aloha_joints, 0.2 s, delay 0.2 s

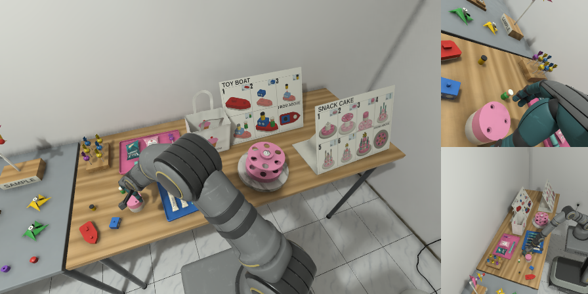R joints -35 42 0 100 -1 1 2, 485 307 84, 0 0 -100, 83 56 0, 73, tips 12 -4 104, 18 82 105, 4 82 105. Torso joints 565. Base. Camera 14 134 775, 63 -22 -75, -33 -94 0
[-0.605, 0.739, -0.006, 1.742, -0.014, 0.017, 0.026, 0.90, 0.012, -0.004, 0.104, 0.018, 0.082, 0.105, 0.004, 0.082, 0.105, 0.565, 0.000, 0.000, 0.000]

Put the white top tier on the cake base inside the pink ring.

[-0.653, 0.830, -0.041, 1.710, 0.001, -0.046, 0.042, 0.91, 0.012, -0.004, 0.104, 0.018, 0.082, 0.105, 0.003, 0.083, 0.105, 0.565, 0.000, 0.000, 0.000]
